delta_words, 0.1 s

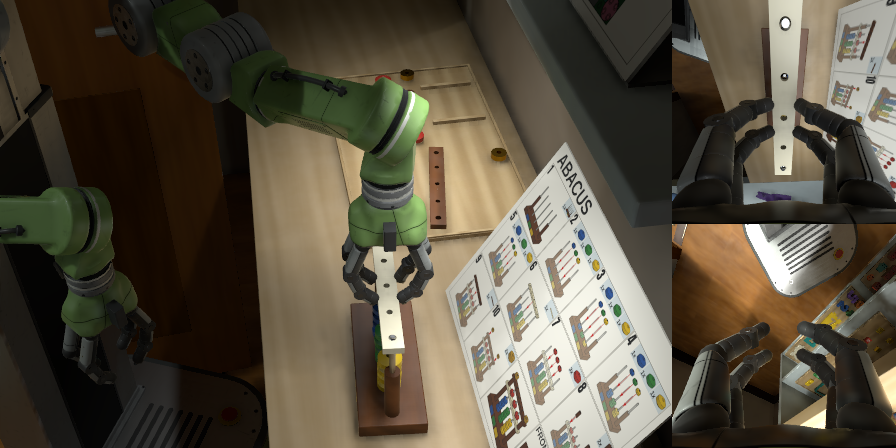R -338 940 799, 0 100 0, 69 0 72, 30, tips 18 -23 146, 18 23 147, -18 23 147, -18 -23 147. L 35 811 798, 0 100 0, 100 0 3, 21, tips 18 18 146, 18 -19 146, -18 -18 146, -18 18 146. Base. Camera 982, -2 66 75, 100 4 0

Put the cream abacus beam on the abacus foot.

R open 1t500499500i500501500m500501500r500499500 L left 1 down 6 close 15t500487495i500518493m500517493r500484494
